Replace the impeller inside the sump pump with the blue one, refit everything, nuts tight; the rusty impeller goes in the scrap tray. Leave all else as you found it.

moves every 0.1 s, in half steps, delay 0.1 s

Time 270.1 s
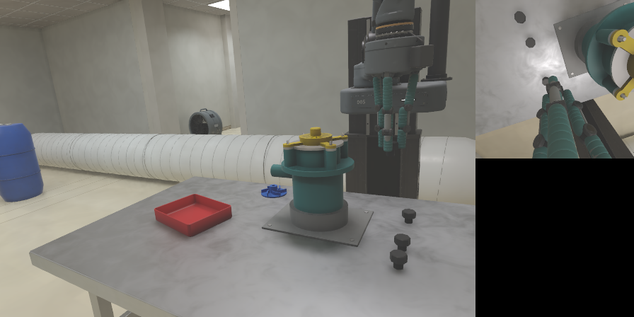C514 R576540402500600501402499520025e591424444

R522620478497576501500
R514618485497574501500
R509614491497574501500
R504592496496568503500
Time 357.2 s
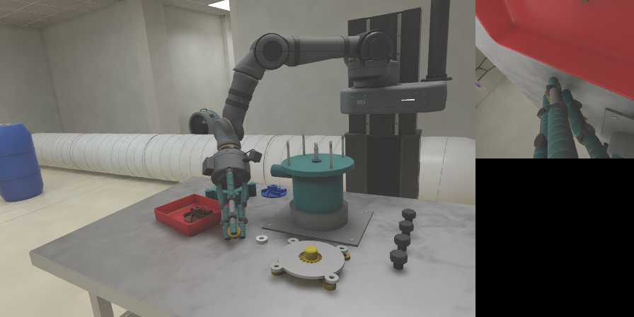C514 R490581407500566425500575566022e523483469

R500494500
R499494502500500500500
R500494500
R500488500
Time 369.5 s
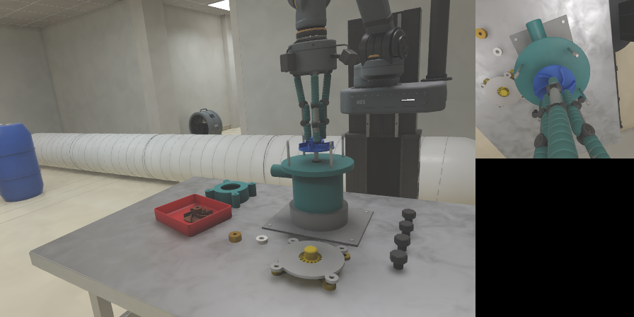C514 R541533423500600500515500599021e577424454

R500510500
R500512500
R500512500
R500510500
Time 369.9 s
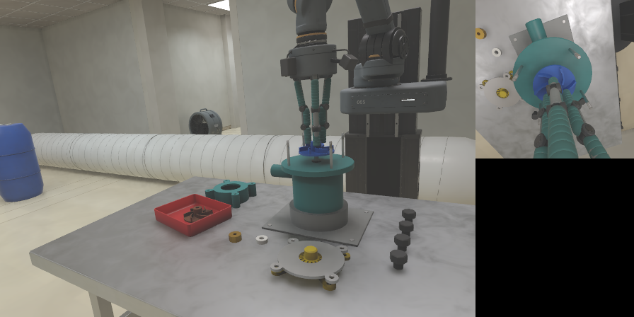C514 R541535423500600500515500599021e576425453

R500510500
R500510500
R500510500
R500512500
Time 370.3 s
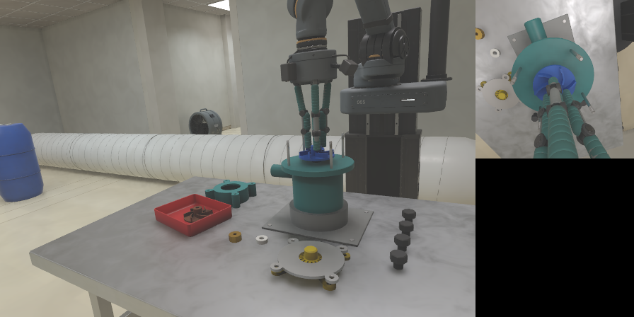C514 R541538423500600500515500599021e575426452

R500512500
R500508500
hold
hold
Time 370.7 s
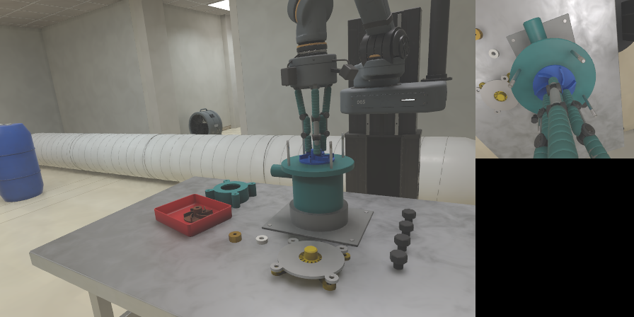C514 R541540423500600500515500599021e574426451

R500500500
hold
hold
hold
R500502500500498500520
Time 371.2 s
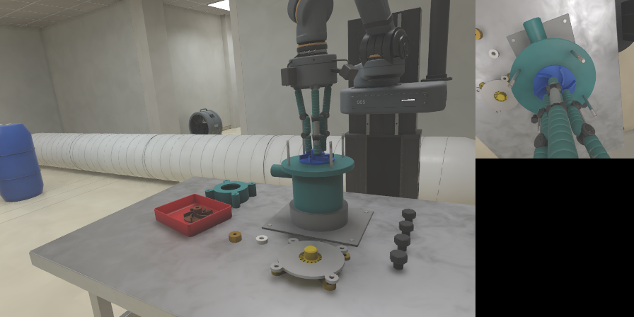C514 R541540423500600500515500599021e574426451

hold
R500504500
hold
hold
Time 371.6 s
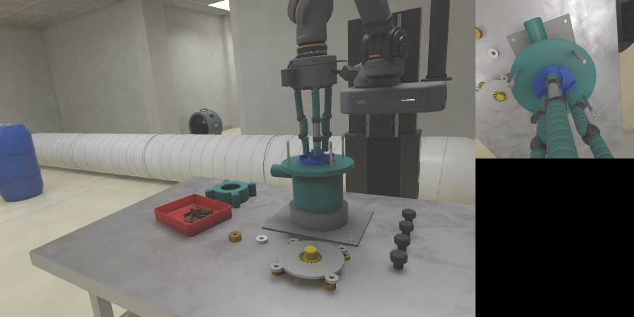C514 R541540423500600500514500599039e574426451

R500496500
R500486500
R498472499502502501500
R495444497
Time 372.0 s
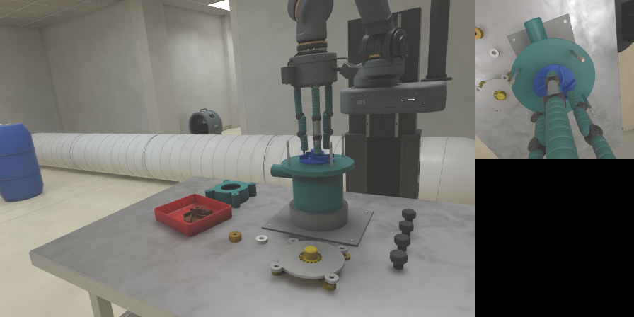C514 R541538423500600500514500599042e575426452

R488420492
R471412486
R455416478
R435442465
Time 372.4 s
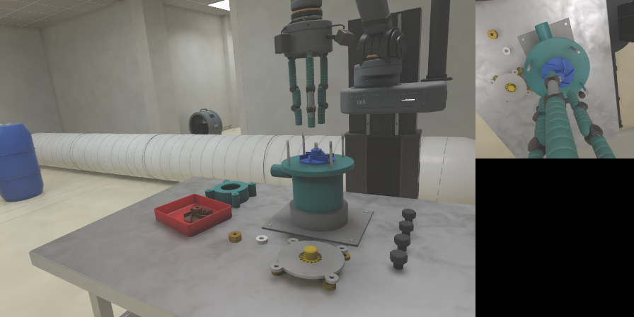C514 R537521421499600500515500599042e578423456

R419474455
R415516455
R422552459498500499500
R433580464
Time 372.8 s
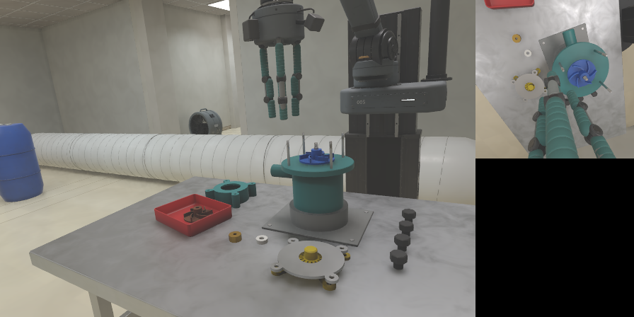C514 R521518412500600501515499599042e565429450

R444596470
R456606476
R464614482
R473616487
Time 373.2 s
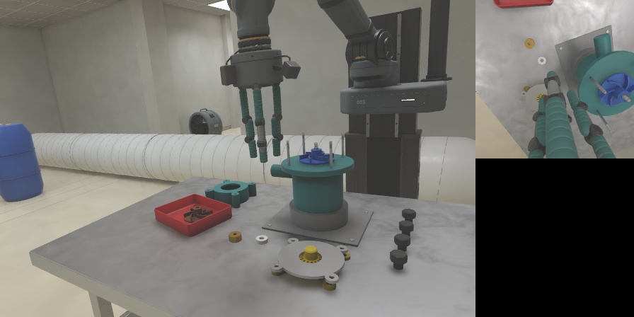C514 R510539406501600501515499599042e552443442

R479618489
R486614493
R492606494
R497586496
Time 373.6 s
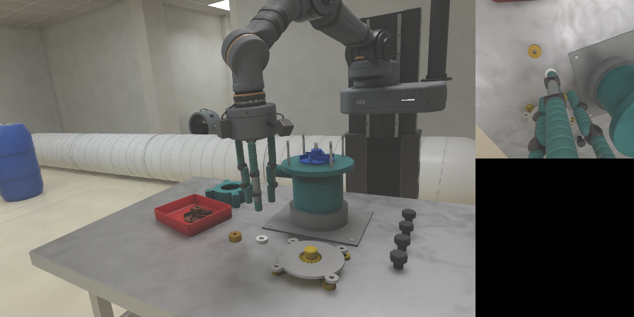C514 R506564404501600501515499599042e544459437

R498562499
R498540499
R500526500
R500512500
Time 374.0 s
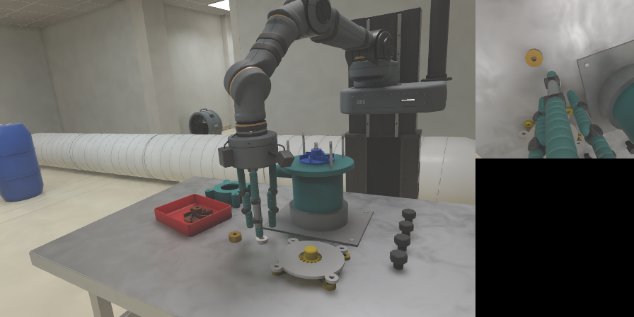C514 R505576403500600500515500599042e541468435

hold
hold
R500512500
R502524501
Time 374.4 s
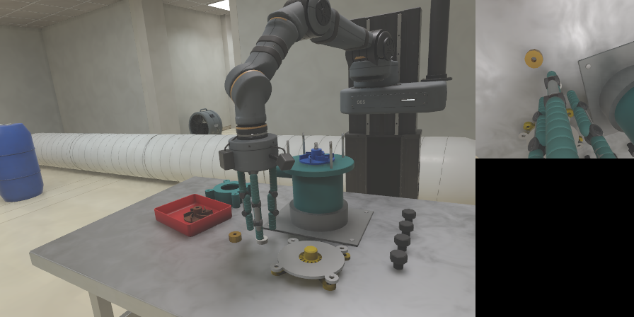C514 R505577403500600500515500599042e541469435

R500526500
R500520500
R500510500
R500504500
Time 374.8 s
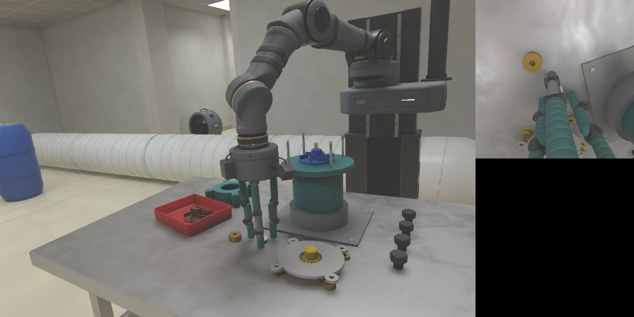C514 R505582403500600500515500599042e541472434

hold
hold
R500500500500500500477
hold
hold
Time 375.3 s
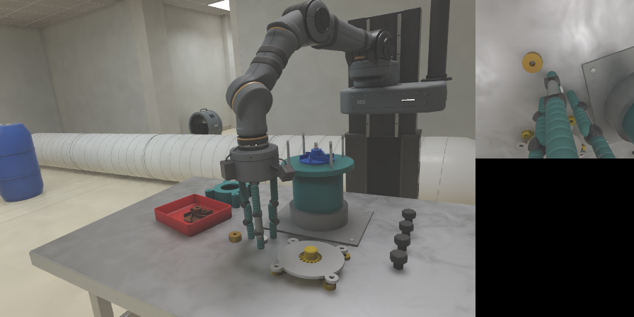C514 R505582403500600500515500599039e541473434

hold
hold
hold
hold
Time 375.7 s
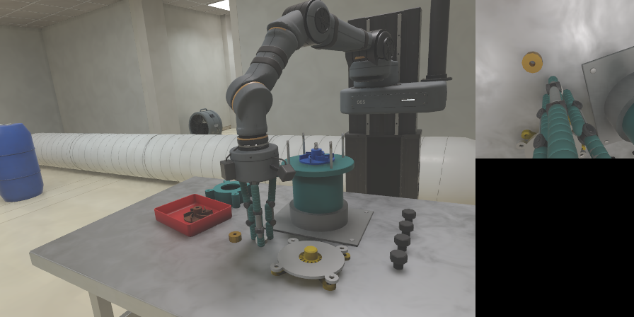C514 R505582403500600500515500599024e541473434

hold
R500498500500500500490
R500488500
R500472500
R502446501
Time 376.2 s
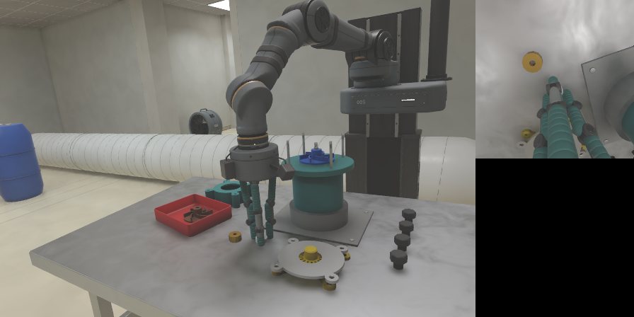C514 R505581403500600500515500599024e541472434

R502420501
R505400503
R509390504
R513386506
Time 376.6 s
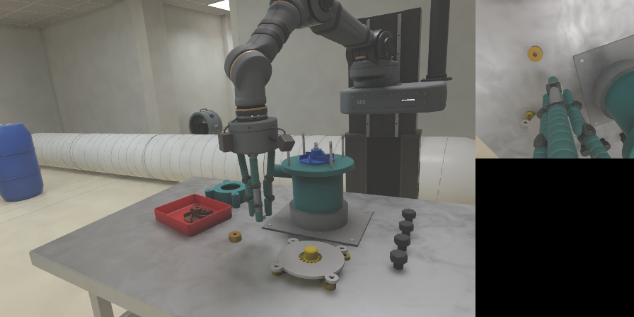C514 R506565404500600499515501599023e544460437

R518386509
R527388513
R535390520
R547402526
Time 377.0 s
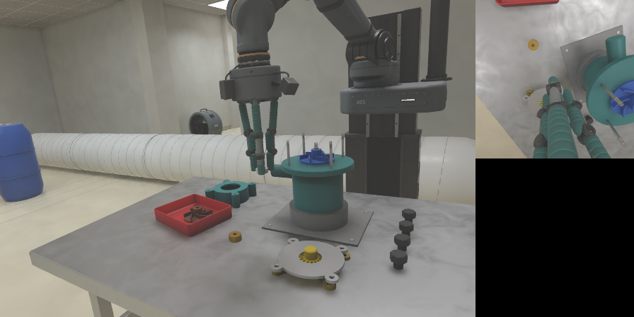C514 R510540406499600499515501599023e551444442

R560416532
R575442537
R586468543
R587504545
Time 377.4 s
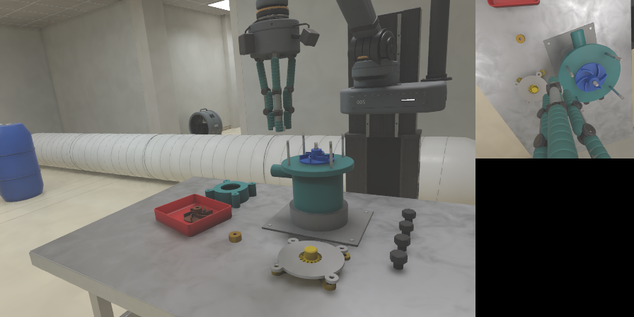C514 R522522412499600499515501599023e565429450

R583532544
R562542533
R535538520
R518530509
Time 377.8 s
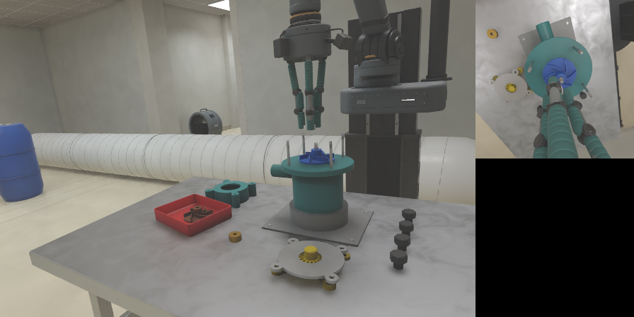C514 R539526421500600499515501599023e577423456

R507520504
R502510501
hold
hold
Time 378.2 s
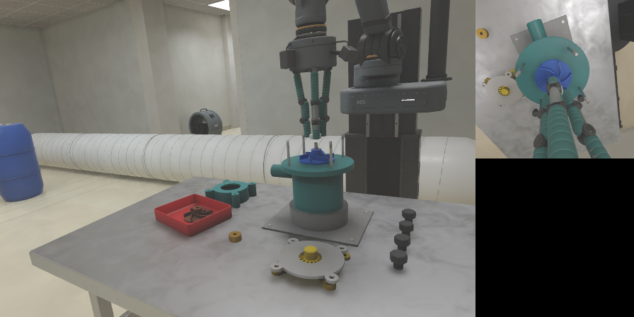C514 R541531423500600500515500599023e577423455

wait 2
R502504501
R502508501
R500510500
R498510499
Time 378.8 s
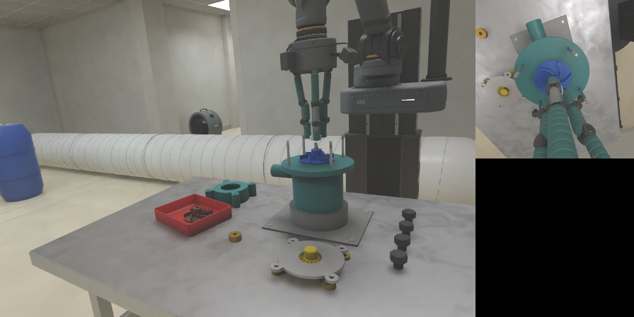C514 R541532423500600500515500599023e577424454

R500512500
R502512501
R500510500
R500510500
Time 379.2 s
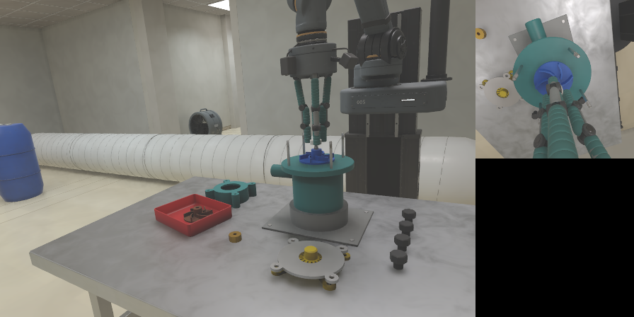C514 R541535423500600500515500599023e576424453

R500512500
R500512500
R500510500
R500506500
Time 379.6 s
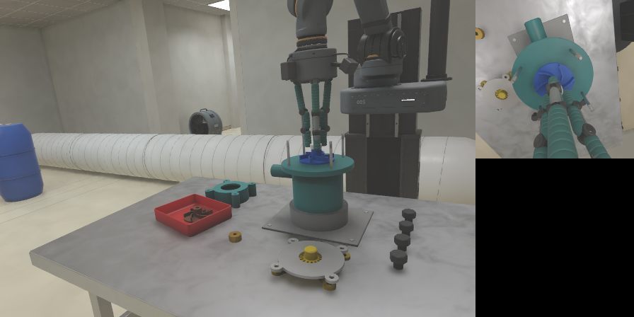C514 R541537423500600500515500599023e575425452

hold
hold
R500502500500498500521
hold
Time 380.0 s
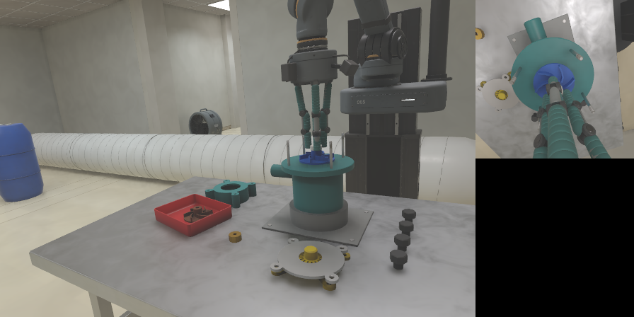C514 R541538423500600500515500599023e575425452

R498502499500498500500
hold
hold
R500496500
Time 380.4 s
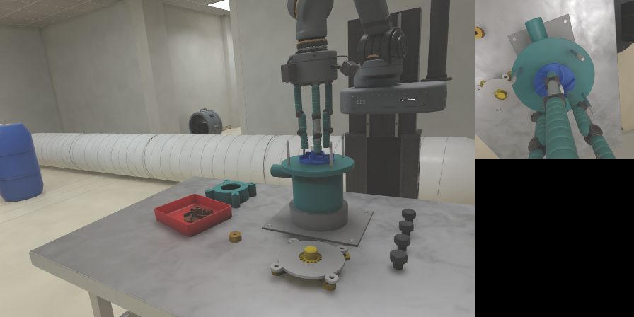C514 R541538423500600500513500599045e574425452

R500486500500502500500
R500470500
R494446499500502500500
R485428495
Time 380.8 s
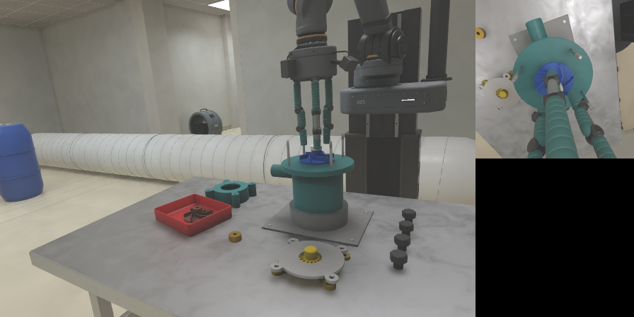C514 R541535423500600500514500599045e576424454

R465428489
R445440486
R423466480
R408494474
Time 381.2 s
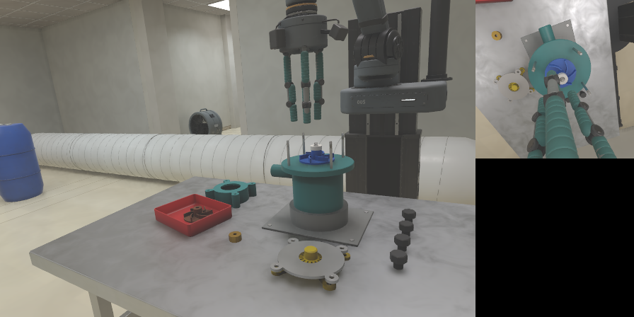C514 R534520421500600500515500599045e575423457

R402526472
R400550472
R408568474
R418582477
